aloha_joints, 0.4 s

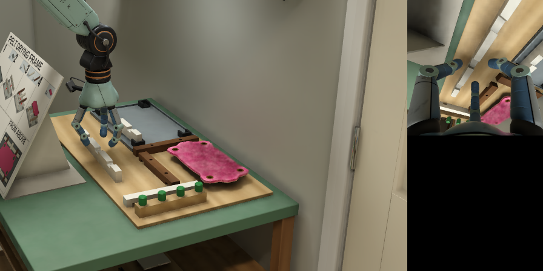R joints -4 40 95 0 41 8, 537 41 68, 1 0 -100, 100 -7 1, 55, tips 0 -35 147, 31 18 146, -31 18 147. Torso joints 319. Base. Camera -38 -1390 732, 48 79 -39, 86 -51 3
[-0.074, 0.690, 1.650, -0.007, 0.723, 0.145, 0.38, 0.000, -0.035, 0.147, 0.031, 0.018, 0.146, -0.031, 0.018, 0.147, 0.319, 0.000, 0.000, 0.000]

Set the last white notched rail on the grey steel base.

[-0.074, 0.718, 1.649, -0.008, 0.697, 0.147, 0.32, 0.000, -0.029, 0.147, 0.027, 0.016, 0.146, -0.027, 0.016, 0.147, 0.319, 0.000, 0.000, 0.000]
